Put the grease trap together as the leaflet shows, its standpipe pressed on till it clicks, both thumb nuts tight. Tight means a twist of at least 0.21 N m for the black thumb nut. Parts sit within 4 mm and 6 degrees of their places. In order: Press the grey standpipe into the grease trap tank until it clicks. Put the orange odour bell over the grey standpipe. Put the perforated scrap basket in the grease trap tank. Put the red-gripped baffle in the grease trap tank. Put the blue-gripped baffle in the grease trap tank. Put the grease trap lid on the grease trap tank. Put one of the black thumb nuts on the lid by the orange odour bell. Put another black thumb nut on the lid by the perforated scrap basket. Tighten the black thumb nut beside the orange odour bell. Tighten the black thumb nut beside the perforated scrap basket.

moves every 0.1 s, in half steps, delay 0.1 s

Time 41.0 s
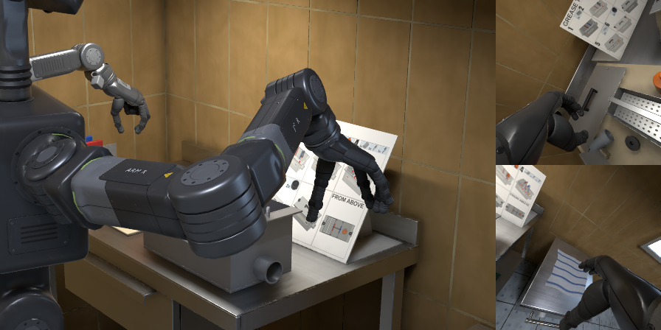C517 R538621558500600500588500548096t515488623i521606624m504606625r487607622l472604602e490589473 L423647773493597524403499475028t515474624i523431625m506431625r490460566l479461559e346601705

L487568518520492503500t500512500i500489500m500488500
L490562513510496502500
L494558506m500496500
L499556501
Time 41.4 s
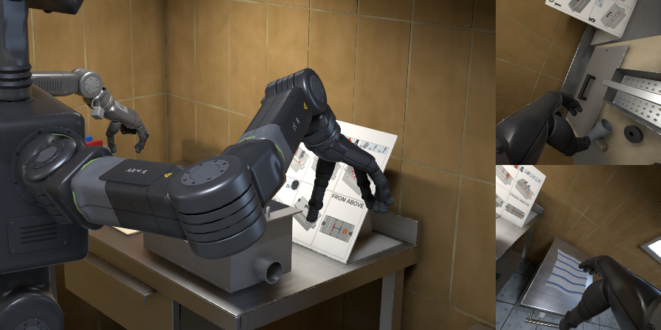C517 R538621558500600500588500548096t515488623i521606624m504606625r487607622l472604602e490589473 L420660776490594532404500471051t514486624i523420625m506420625r490460566l479461559e345602704

L500554500
L500550500
L501538499
L501526499
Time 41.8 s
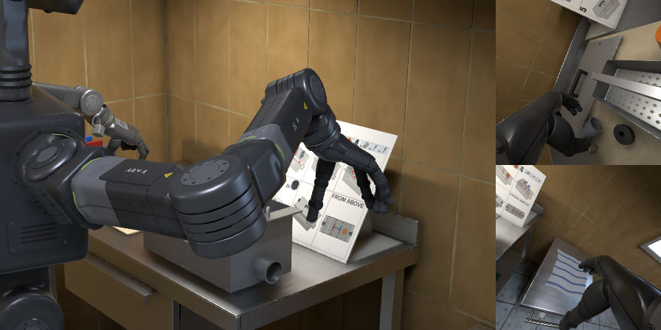C517 R538621558500600500588500548096t515488623i521606624m504606625r487607622l472604602e490589473 L420670776490594532404500471051t514486624i523420625m506420625r490460566l479461559e347603705

L501512499
hold
hold
L500508503
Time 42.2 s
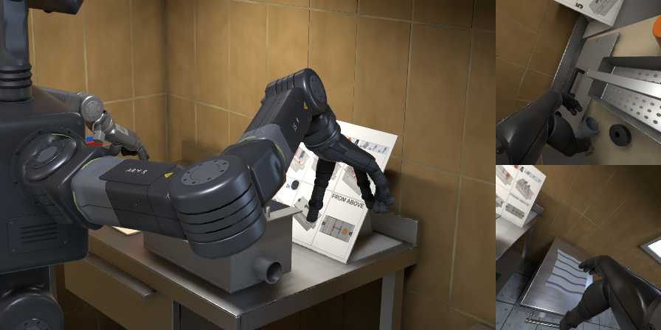C517 R538621558500600500588500548096t515488623i521606624m504606625r487607622l472604602e490589473 L420672776490594532404500471051t514486624i523420625m506420625r490460566l479461559e348603705

L498518507
L497526508
L497526508
L498524507
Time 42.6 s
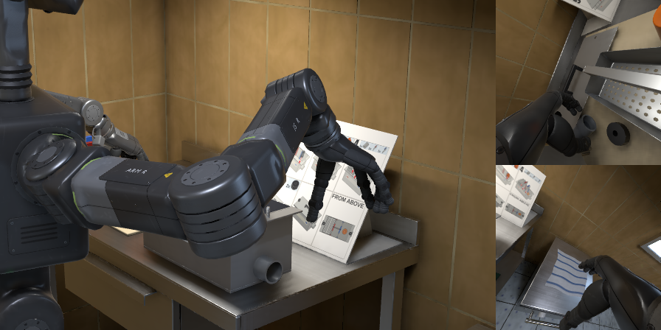C517 R538621558500600500588500548096t515488623i521606624m504606625r487607622l472604602e490589473 L420677778490594532404500471051t514486624i523420625m506420625r490460566l479461559e350603706

L498522507m500501500
L498518507
L498514504t501496500i500503500m500503500
L501506501t501490500i500508500m500508500
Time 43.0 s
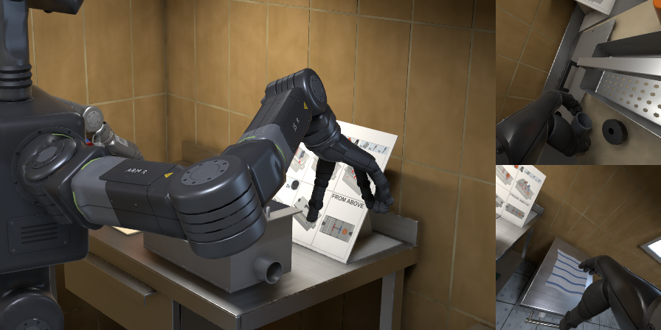C517 R538621558500600500588500548096t515488623i521606624m504606625r487607622l472604602e490589473 L419681780490594532404500471050t515486624i523421625m506421625r490460566l479461559e352604707

Lt500488500i500512500m500512500
Lt500499500i500502500m500502500
Lt500496499i500501500m500502499r500500499
Lt501487497i499503499m500504498r500500497l500500498
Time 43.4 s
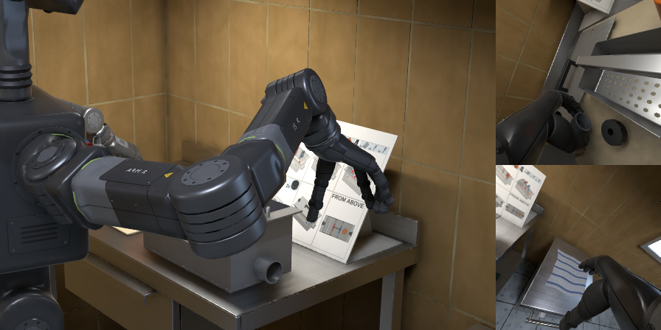C517 R538621558500600500588500548096t515488623i521606624m504606625r487607622l472604602e490589473 L419682780490594532404500471038t515480625i524427626m506427626r490460566l479461559e353604707

Lt502479495i499510498m500510497l501500497
Li499510498m500511497r500500497
Li499511498r500500497l501499497
Lm499511497r500500497
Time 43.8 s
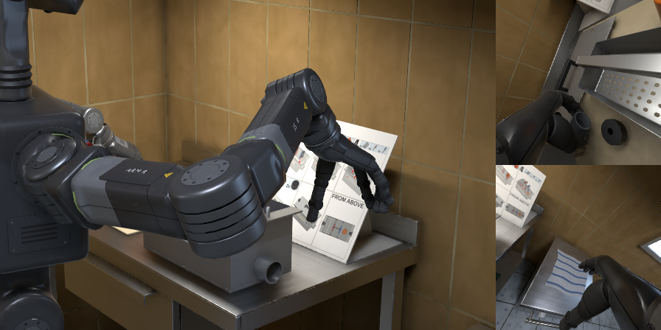C517 R538621558500600500588500548096t515488623i521606624m504606625r487607622l472604602e490589473 L419682780490594532404500471033t515476624i523429625m507428625r490460562l479461556e353604707

Lr500500497l500500498
Lt501482495i499509498r500500497l500500498
L500496500
L501486499r500499498l500499498
L503472500
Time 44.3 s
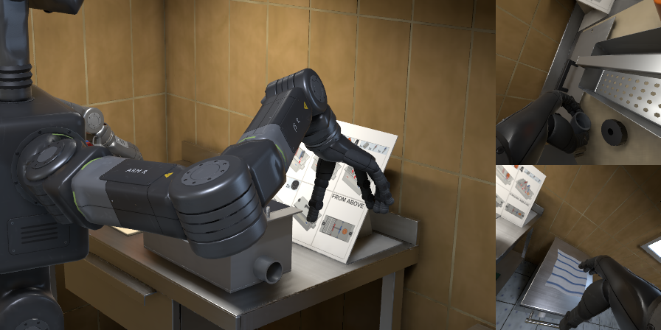C517 R538621558500600500588500548096t515488623i521606624m504606625r487607622l472604602e490589473 L419682780490594532404500471033t515477624i523429625m506428625r490460559l479460553e353604707

L506464497
L509460495r500499498l500499499
L513454488
L516448485
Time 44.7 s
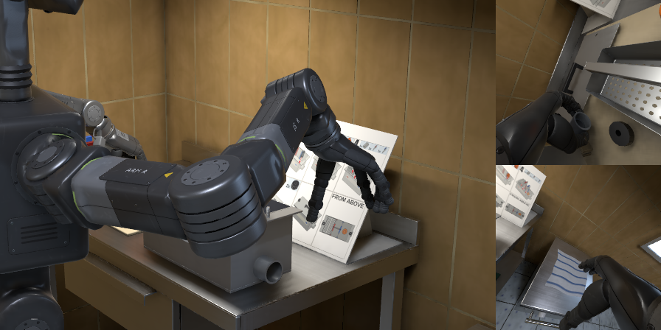C517 R538621558500600500588500548096t515488623i521606624m504606625r487607622l472604602e490589473 L420675779490594532404500471033t515477624i523429625m506428625r490459557l478459552e350603706

L522446479t500481495r499498499l500499499
L529446475
L537446470
L547446463500498500500
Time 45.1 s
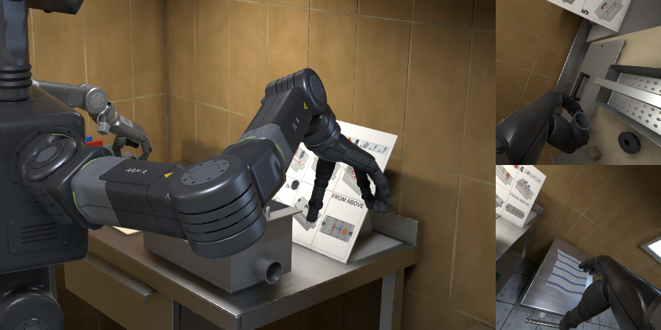C517 R538621558500600500588500548096t515488623i521606624m504606625r487607622l472604602e490589473 L425664775490594532404500471033t515477624i523429625m506428625r490457556l478458551e349602706

L559464460500490500500
Re499500501 L570482460500480500500e538486514
L579498461501474501500
L586500459501470501500
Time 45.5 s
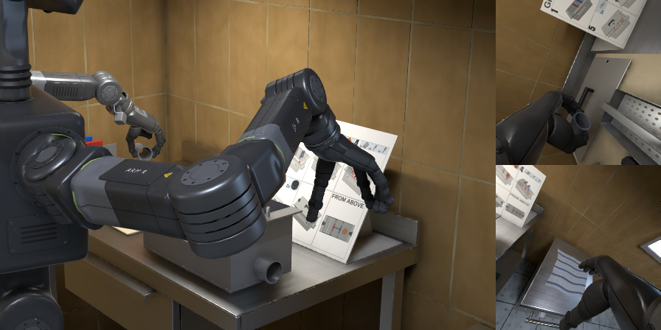C517 R538621558500600500588500548096t515488623i521606624m504606625r487607622l472604602e490589473 L435659769488594531407500465033t515477624i523429625m506428625r490457556l478458551e352601707

L587506458500468500500
L587506458500468500500
L587506458500468500500
L586504459500468500500e602486508
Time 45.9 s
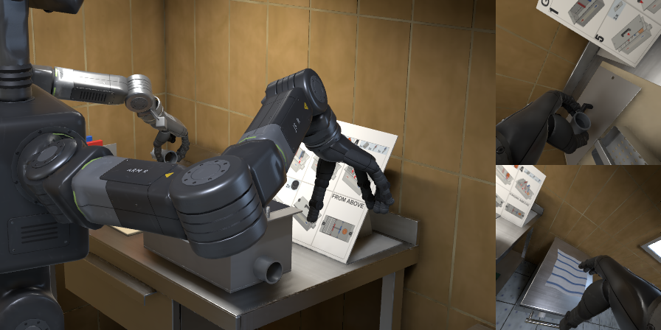C517 R538621558500600500588500548096t515488623i521606624m504606625r487607622l472604602e490589473 L452660761481594528416499446033t515477624i523429625m506428625r490457556l478458551e367598711

L586504459501470499500
L579504461501472499500
L560512467500478500500
L539522480500484500500
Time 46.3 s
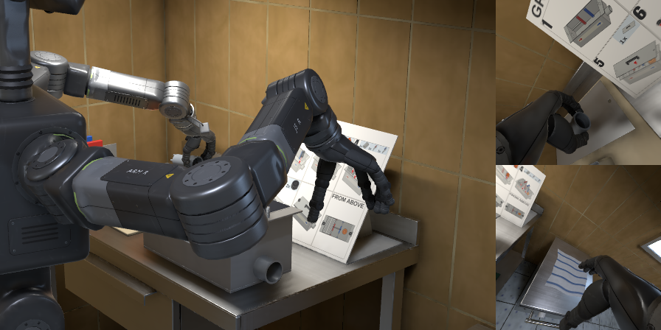C517 R538621558500600500588500548096t515488623i521606624m504606625r487607622l472604602e490590473 L469661753476594524429500429033t515477624i523429625m506428625r490457556l478458551e387597712

L517532492
L504540496
L499544499
L499544499
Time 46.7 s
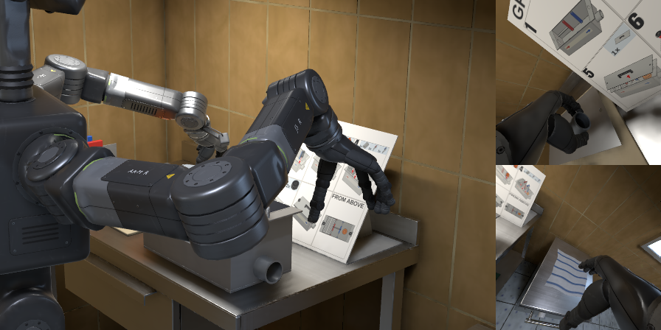C517 R538621558500600500588500548096t515488623i521606624m504606625r487607622l472604602e490590473 L475669750474594522435500424033t515477624i523429625m506428625r490457556l478458551e396600711

L499536499e510512499
L497528500e507508499
L499516499e504504499
L499508499
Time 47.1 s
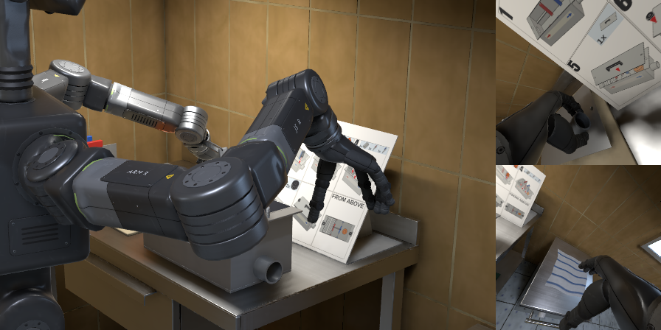C517 R538621558500600500588500548096t515488623i521606624m504606625r487607622l472604602e490590473 L475676750474594522435500424033t515477624i523429625m506428625r490457556l478458551e397602710

hold
hold
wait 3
L497498500
L496498501
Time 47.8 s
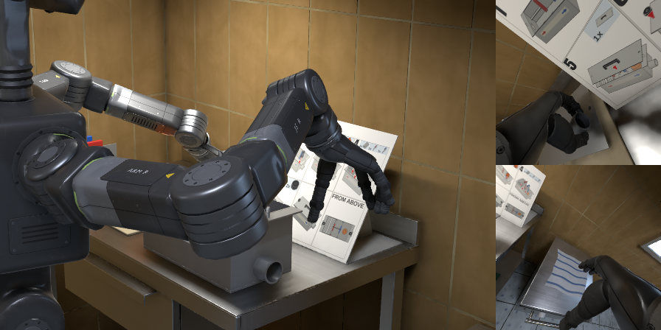C517 R538621558500600500588500548096t515488623i521606624m504606625r487607622l472604602e490590473 L475677750474594522435500424033t515477624i523429625m506428625r490457556l478458551e397602710

hold
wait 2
L499500499
L499504499
L499508499
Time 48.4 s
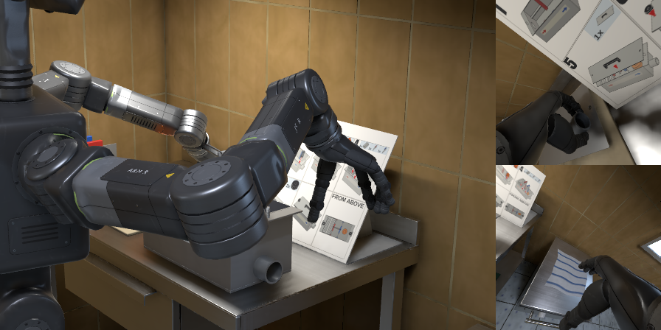C517 R538621558500600500588500548096t515488623i521606624m504606625r487607622l472604602e490590473 L474677750474594522435500424033t515477624i523429625m506428625r490457556l478458551e397603710

L499510499
L499510499
L499510499
L499498499
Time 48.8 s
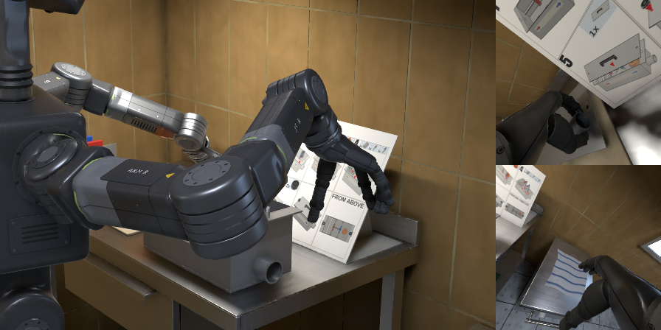C517 R538621558500600500588500548096t515488623i521606624m504606625r487607622l472604602e490589473 L474679750474594522435500424033t514477624i523429625m506428625r490457556l478458551e398604710

L497496500
hold
hold
hold
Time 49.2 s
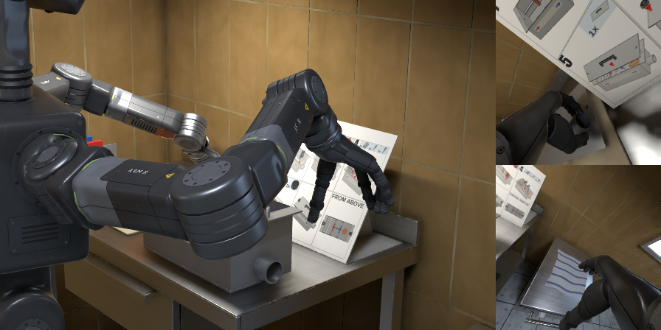C517 R538621558500600500588500548096t515488623i521606624m504606625r487607622l472604602e490590473 L474679750474594522435500424033t514477624i523429625m506428625r490457556l478458551e398604710

hold
Lt501484496i500508498m500509497
Lt500493499i500504500m500504499
Lt500501500i500499500m500499500
hold
Lt500501500i500498500m500498500
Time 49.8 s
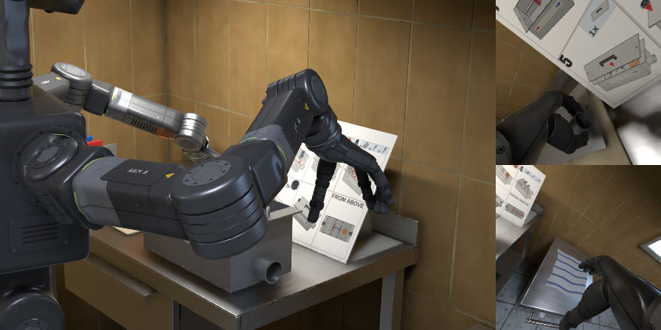C517 R538621558500600500588500548096t515488623i521606624m504606625r487607622l472604602e490590473 L474679750474594522435500424036t514479624i523428625m506427625r490457556l478458551e398604710

L499498501499498499500t500501500i500498500m500498500
L496496501494498494500t500503500i500496500m500496500
L493494504492496489500t501507500i500494500m500495500r500502504l500502503
L487492507485494481500t501506500r500501504l500501503
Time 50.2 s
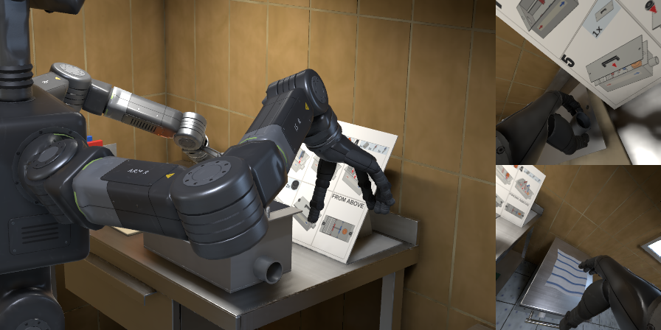C517 R538621558500600500588500548096t515488623i521606624m504606625r487607622l472604602e490590473 L474679751477595519436500423043t514482624i523424625m506423625r490457556l478458551e396604711

L484490510479492476500r500502507l501502506
L483490511477494473500r500500504l501501503
L481492512475496471500
L481494512475498468500r500500502l500500502
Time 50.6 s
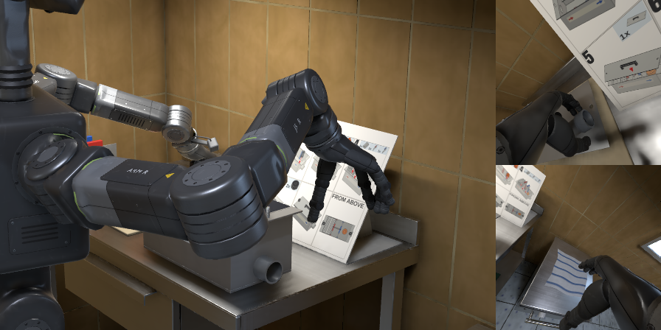C517 R538621558500600500588500548096t515488623i521606624m504606625r487607622l472604602e490590473 L472678752495600503439499421050t515485624i523421625m506421625r490459562l478460556e386604712

L484496512477498470500r500500502
L481498512477498470500r500500502
L483496514475500468500r500500502l500500502
L481500512475500468500
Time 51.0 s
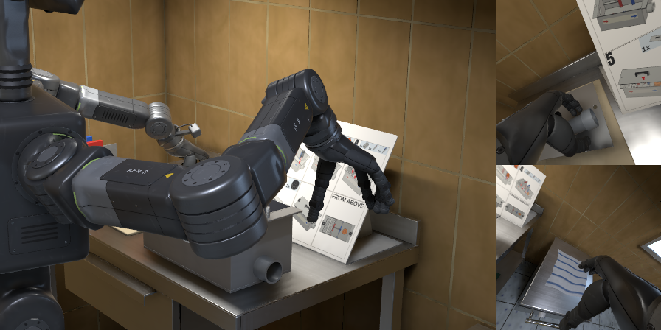C517 R538621558500600500588500548096t515488623i521606624m504606625r487607622l472604602e490590473 L469677754516598487440499420050t515486624i523421625m506421625r490459565l478460558e377606712

L483500511475500468500r500501501l501500501
L484502510477500470500l501501501
L486504511477500470500
L486506511477500470500
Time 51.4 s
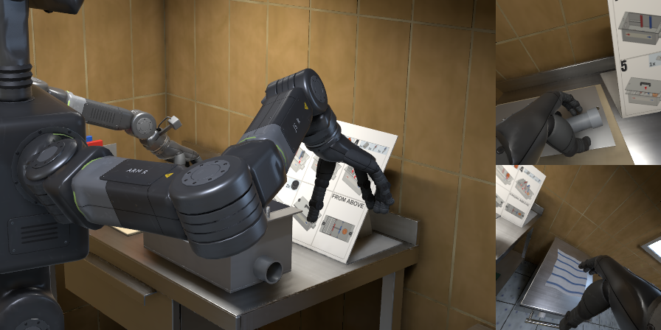C517 R538621558500600500588500548096t515488623i521606624m504606625r487607622l472604602e490590473 L467678756536589471439499421050t515486624i523421625m506421625r490460566l479461560e371610711

L487504510478498471500
L490504507482500476500
L493502504486500480500
L496500501490500487500
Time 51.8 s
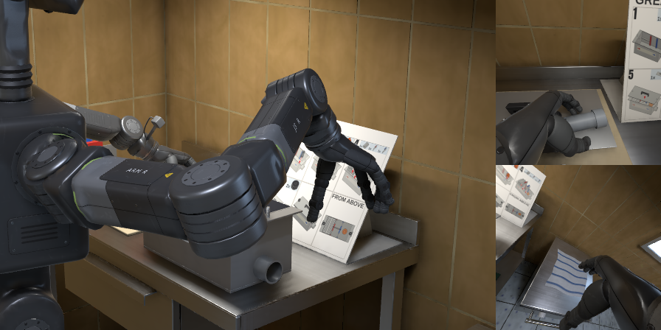C517 R538621558500600500588500548096t515488623i521606624m504606625r487607622l472604602e490590473 L465679757551577461439500420050t515486624i523421625m506421625r490460566l479461560e369617710

L497498500494500494500
L500498500497500497500
hold
hold
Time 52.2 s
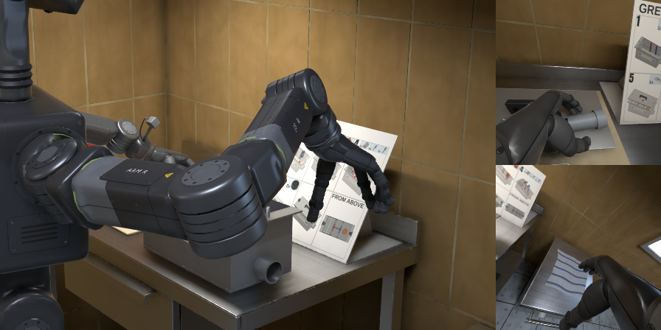C517 R538621558500600500588500548096t515488623i521606624m504606625r487607622l472604602e490590473 L465679758553574459440499420050t515486624i523421625m506421625r490460566l479461560e369618710

L500498497
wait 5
L501498499
hold
hold
hold
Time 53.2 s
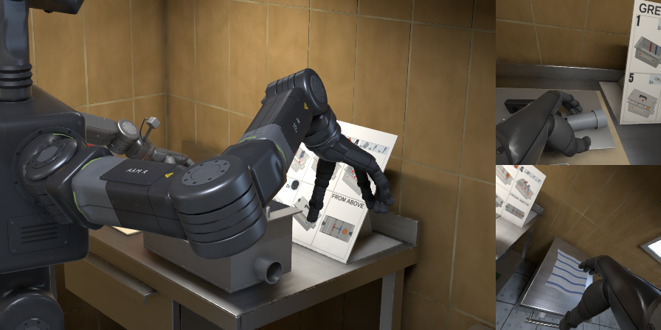C517 R538621558500600500588500548096t515488623i521606624m504606625r487607622l472604602e490590473 L465679757553574459440499420050t515486624i523421625m506421625r490460566l479461560e369618710

L503500500500506500500t500498500i500501500m500501500
L507500502500510500500t501492500i500504500m500504500r500500499l500499498
L508500500500512500500t500495500i500505500m500505500r500500501l500499500
L507500499501510499500t500495500i500503500m500503500r500500499l500500499
L504500499501506499500t499500500i500502500m500502500r500500501l500500501
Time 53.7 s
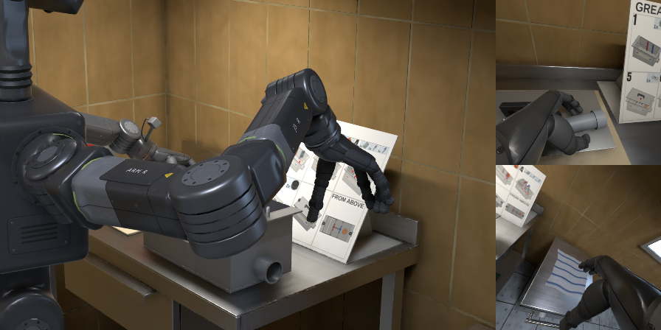C517 R538621558500600500588500548096t515488623i521606624m504606625r487607622l472604602e490590473 L466679758551574456435499424041t515480624i523424625m506424625r490460565l479461559e372620710

Lt500495500i500506500m500506500
Lt500491500i500511500m500511500
Lt501493499i500503499m500503499r500500499l501500499
Lt501486497i499506498m500506498r500500497l501500497
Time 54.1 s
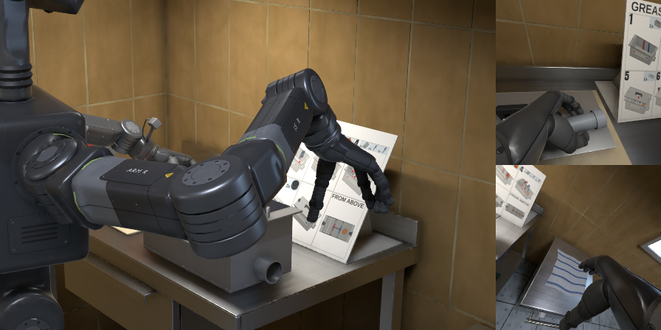C517 R538621558500600500588500548096t515488623i521606624m504606625r487607622l472604602e490590473 L466679758550574455433500426029t515475624i524432626m506432626r490460566l478461560e374621709

Lt502480494i499508497m500507496
Lt501483495i499510498m500508497r500500497l501500497
Li499511498m500508498r500500497l501500498
Lm500508498l500500498
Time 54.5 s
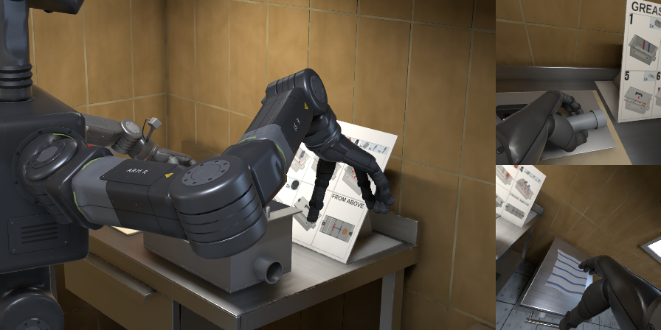C517 R538621558500600500588500548096t515488623i521606624m504606625r487607622l472604602e490590473 L466679758550574455433500425026t515472624i524431625m506432624r490460563l479461556e374621709

Lr500500497l500500498
Lt502483495l500500498
L500494500r500499497l500499498
L500478500
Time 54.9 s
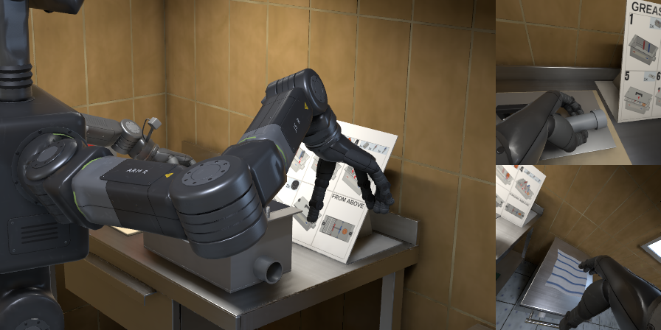C517 R538621558500600500588500548096t515488623i521606624m504606625r487607622l472604602e490590473 L466679758550574455433500425026t515473624i524432625m506432625r490460559l479460553e374620710

L499460499
L499446499r500499498l500499498
L497442500
L491444503501500501500
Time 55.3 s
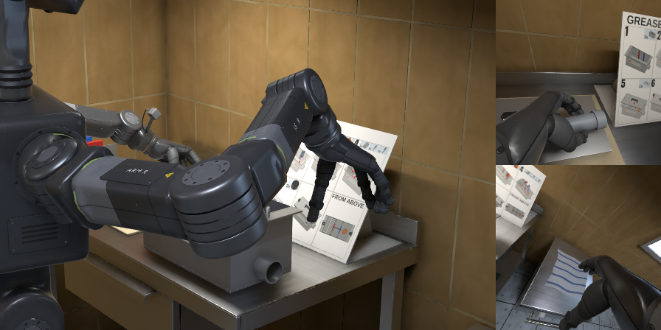C517 R538621558500600500588500548096t515488623i521606624m504606625r487607622l472604602e490590473 L466670758550574455433500425026t515473624i524432625m506432625r490459557l478459551e371616710

L487454504503500506500r499499499
L484464507511498514500
L483472505518498524500
L477474508523496530500
